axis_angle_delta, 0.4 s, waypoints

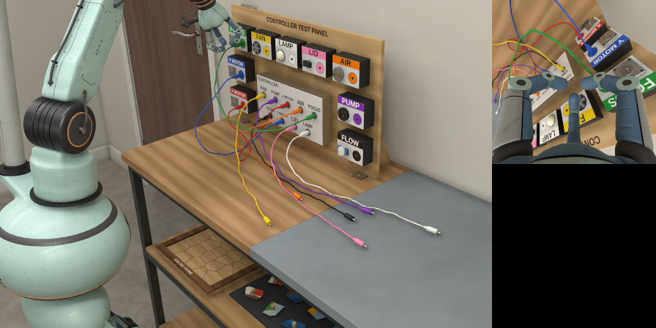R 618 226 310, 38 -3 -93, 90 23 36, 22, tips 0 -19 132, 17 10 133, -16 9 133. Base. Camera -433 -1264 828, 53 72 -45, 79 -62 -7

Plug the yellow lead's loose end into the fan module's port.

position: -6.8 -11.8 -4.5; rotation: 0.08 0.23 -0.97 24.3; gripper: 2.2; thumb: 0.0 -0.1 0.0; index: 0.0 0.0 0.0; middle: -0.1 0.0 0.0
base: 0.0 0.0 0.0
